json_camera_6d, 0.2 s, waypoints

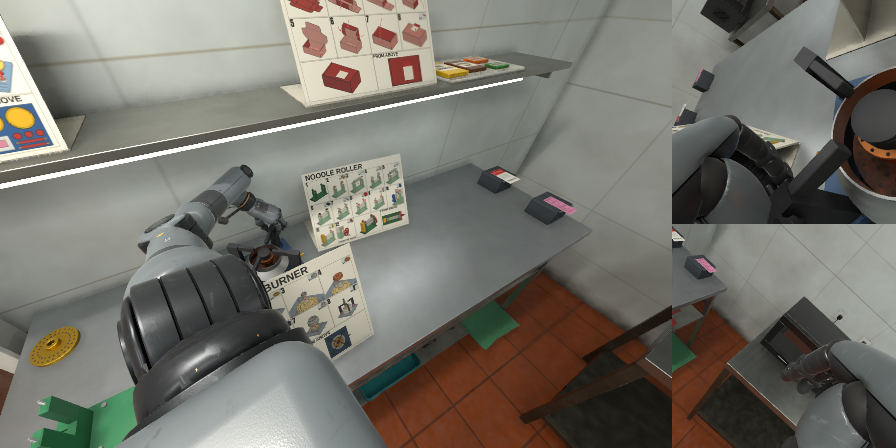R 567 191 63, 0 73 68, 81 -40 43, 96, tips 17 -13 122, 29 106 123, 6 107 125, -18 107 121. L -226 20 927, 2 52 85, -99 -10 9, 20, tips 17 -27 124, 25 -62 125, 6 -64 125, -13 -41 67. Base. Head 54 43. Camera 768, 0 -73 -68
{"right": {"position": [0.567, 0.191, 0.063], "rotation": [-0.582, -0.554, 0.596, 0.813, -0.396, 0.426], "gripper": 0.096, "thumb": [0.017, -0.013, 0.122], "index": [0.029, 0.106, 0.123], "middle": [0.006, 0.107, 0.125], "ring": [-0.018, 0.107, 0.121]}, "left": {"position": [-0.226, 0.020, 0.927], "rotation": [-0.130, 0.847, -0.516, -0.991, -0.100, 0.085], "gripper": 0.020, "thumb": [0.017, -0.027, 0.124], "index": [0.025, -0.062, 0.125], "middle": [0.006, -0.064, 0.125], "ring": [-0.013, -0.041, 0.067]}, "base": [0.000, 0.000, 0.000], "head": [0.951, 0.749]}

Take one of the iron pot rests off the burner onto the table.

{"right": {"position": [0.567, 0.191, 0.063], "rotation": [-0.582, -0.554, 0.596, 0.813, -0.396, 0.426], "gripper": 0.096, "thumb": [0.017, -0.013, 0.122], "index": [0.029, 0.106, 0.124], "middle": [0.006, 0.107, 0.125], "ring": [-0.018, 0.107, 0.121]}, "left": {"position": [-0.226, 0.015, 0.923], "rotation": [-0.130, 0.847, -0.516, -0.991, -0.100, 0.085], "gripper": 0.000, "thumb": [0.020, -0.056, 0.113], "index": [0.024, -0.051, 0.120], "middle": [0.006, -0.050, 0.119], "ring": [-0.013, -0.041, 0.064]}, "base": [0.000, 0.000, 0.000], "head": [0.951, 0.749]}
